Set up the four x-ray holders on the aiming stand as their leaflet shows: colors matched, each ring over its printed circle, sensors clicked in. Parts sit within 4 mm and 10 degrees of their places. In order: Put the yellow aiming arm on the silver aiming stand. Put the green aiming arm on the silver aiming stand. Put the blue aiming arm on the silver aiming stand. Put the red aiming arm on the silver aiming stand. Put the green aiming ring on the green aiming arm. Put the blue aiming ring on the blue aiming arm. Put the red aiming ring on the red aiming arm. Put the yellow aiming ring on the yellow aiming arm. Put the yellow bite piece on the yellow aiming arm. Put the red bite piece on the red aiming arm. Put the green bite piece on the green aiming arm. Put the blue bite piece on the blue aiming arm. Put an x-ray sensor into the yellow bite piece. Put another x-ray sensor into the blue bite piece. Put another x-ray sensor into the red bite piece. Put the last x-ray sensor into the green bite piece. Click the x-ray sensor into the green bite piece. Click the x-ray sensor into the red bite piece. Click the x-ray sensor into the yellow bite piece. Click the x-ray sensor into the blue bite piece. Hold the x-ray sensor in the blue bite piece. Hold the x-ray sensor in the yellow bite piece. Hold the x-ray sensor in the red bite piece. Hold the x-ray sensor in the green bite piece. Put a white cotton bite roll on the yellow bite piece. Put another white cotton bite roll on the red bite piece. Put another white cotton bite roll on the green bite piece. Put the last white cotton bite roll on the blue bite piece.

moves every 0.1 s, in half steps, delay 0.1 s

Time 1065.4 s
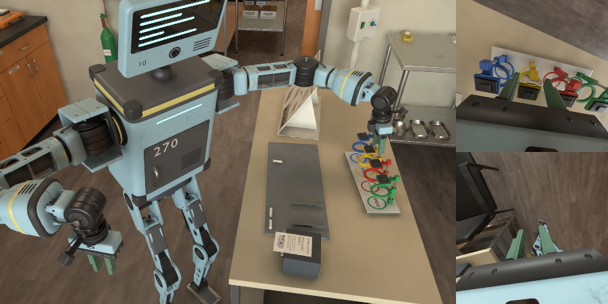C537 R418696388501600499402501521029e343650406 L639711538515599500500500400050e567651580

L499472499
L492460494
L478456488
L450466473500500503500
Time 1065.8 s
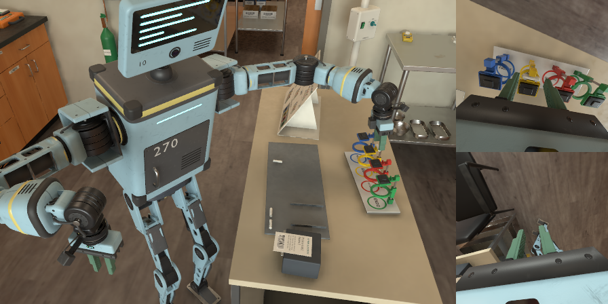C537 R418696388501600499402501521029e343650406 L638706537515599500500500400050e567650581

L419484458500502503500
L402502449500502506500e489496527
L397512446500502506500e492496518
L396520445500504506500
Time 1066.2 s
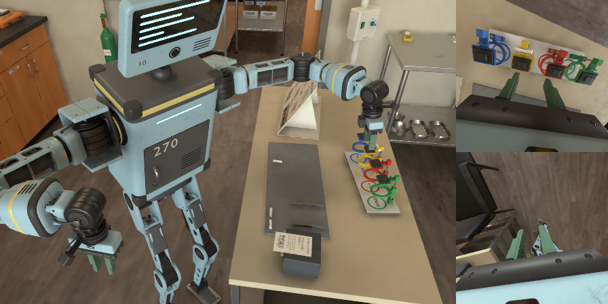C537 R418696388500600499402501521029e343650406 L624702529513599500499500400050e565649587

L395528447500504506500
L397528449500502506500
L395532447500502506500
L397532446500504506500
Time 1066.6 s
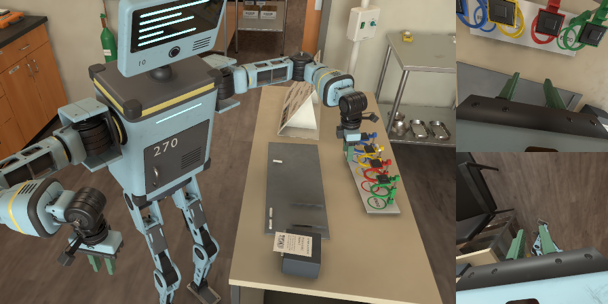C537 R418696388500600499402501521029e343650406 L602707517510599500497500400050e564650588

L400534446501504507497e512500469
L401534448e514500459
L401534448500502506500e514504454
L401534448500504506500
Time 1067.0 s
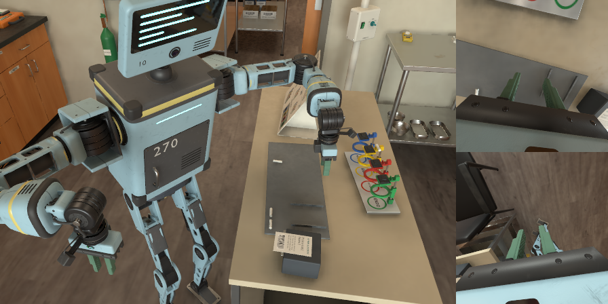C537 R418696388500600499402501521029e343650406 L580714505507600500495501400047e567651581

L401538450500504506500
L401538450500502506500
L404538450500502506500
L407540451e505516421
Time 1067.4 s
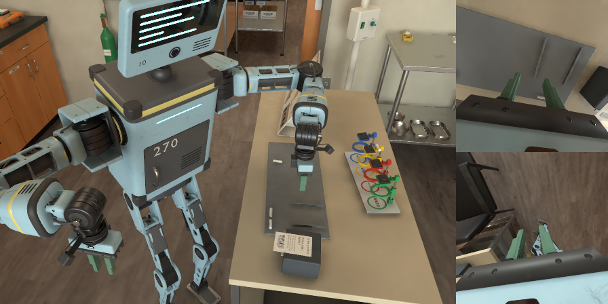C537 R418696388500600499402501521029e343650406 L558722494504600500493500400047e570653569

L412540454500504503500e501516419
L425534461500504503500e498518431
L441530470501502504500e496520443
L462520481
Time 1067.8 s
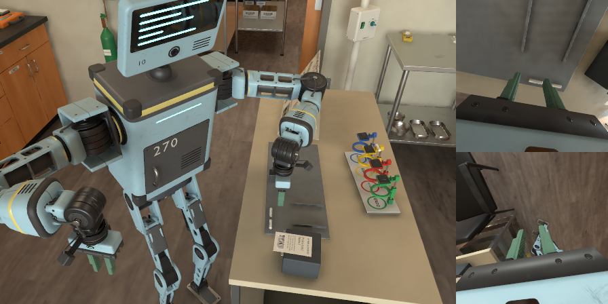C537 R418696388500600499402501521029e343650406 L540730484502600500490500400047e570657552

L479514489
L490508495
hold
hold
